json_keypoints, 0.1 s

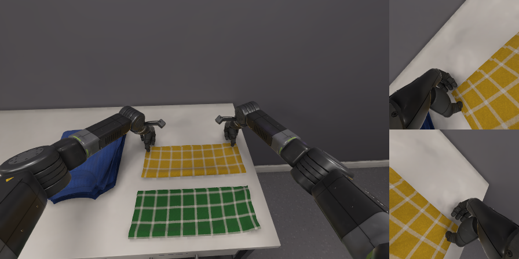R 626 -201 853, -24 -3 -97, 96 14 -24, 40, tips 15 20 124, 21 75 125, 4 74 125, -13 75 122, -27 77 110. L 614 173 853, -25 4 -97, -96 13 25, 40, tips 15 -20 124, 21 -74 125, 4 -74 125, -13 -75 122, -28 -77 109. Base. Head -3 45. Camera 76 -4 1485, 71 -4 -71, -5 -100 0
{"right": {"points": [654.1, -196.9, 969.5, 596.9, -205.1, 860.2, 654.4, -196.7, 845.9], "thumb": [14.7, 19.6, 124.3], "index": [21.2, 74.6, 125.2], "middle": [3.6, 74.4, 125.3], "ring": [-12.8, 74.9, 121.8], "little": [-27.3, 76.8, 109.5]}, "left": {"points": [643.4, 168.2, 968.8, 585.3, 176.5, 859.9, 642.7, 168.9, 845.1], "thumb": [15.1, -19.7, 124.3], "index": [21.2, -74.4, 125.2], "middle": [4.0, -74.4, 125.3], "ring": [-12.5, -75.1, 121.7], "little": [-27.8, -76.9, 109.0]}, "base": [0.0, 0.0, 0.000], "head": [-0.051, 0.780]}

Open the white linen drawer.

{"right": {"points": [653.4, -198.3, 971.5, 597.1, -206.5, 861.7, 654.5, -198.2, 847.8], "thumb": [14.9, 19.6, 124.3], "index": [21.2, 74.1, 125.1], "middle": [3.7, 73.8, 125.2], "ring": [-12.8, 75.0, 121.8], "little": [-27.3, 77.0, 109.5]}, "left": {"points": [642.5, 170.3, 970.9, 585.5, 178.1, 861.4, 643.4, 170.3, 847.2], "thumb": [15.2, -19.4, 124.3], "index": [21.2, -74.5, 125.2], "middle": [4.0, -74.5, 125.3], "ring": [-12.5, -75.2, 121.7], "little": [-27.8, -77.1, 109.0]}, "base": [-0.1, 0.0, 0.000]}
